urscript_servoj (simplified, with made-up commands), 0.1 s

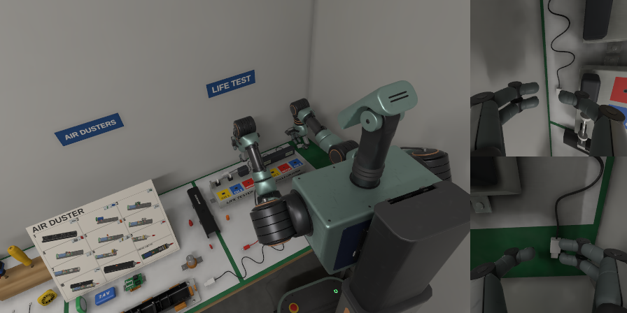R joints 57 -9 49 -9 -106 -3, 668 -164 822, 1 -6 -100, 99 15 0, 32, tips 0 -27 129, 12 22 131, -12 22 131. L joints 38 -15 102 -20 -113 -4, 619 178 933, 45 6 -89, -89 -2 -45, 27, tips 0 23 130, 12 -21 131, -12 -21 131. Torso joints 594. Base. Camera -309 385 1731, 74 -15 -65, -29 -95 -12
right: servoj([1.0031, -0.1603, 0.8466, -0.1556, -1.8469, -0.0577])
right: rq_move(190)
right: set_thumb([0.000, -0.027, 0.129])
right: set_index([0.012, 0.022, 0.131])
right: set_middle([-0.012, 0.022, 0.131])
left: servoj([0.6713, -0.2616, 1.7834, -0.3414, -1.9716, -0.0614])
left: rq_move(201)
left: set_thumb([0.000, 0.023, 0.130])
left: set_index([0.012, -0.021, 0.131])
left: set_middle([-0.012, -0.021, 0.131])
set_torso([0.594])
set_base([0.000, 0.000, 0.0000])

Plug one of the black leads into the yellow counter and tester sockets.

right: servoj([1.0238, -0.1691, 0.8104, -0.1746, -1.8333, -0.0512])
right: rq_move(209)
right: set_thumb([0.000, -0.018, 0.127])
right: set_index([0.012, 0.018, 0.129])
right: set_middle([-0.012, 0.018, 0.129])
left: rq_move(202)
left: set_thumb([0.000, 0.022, 0.129])
set_base([0.000, 0.000, -0.0001])
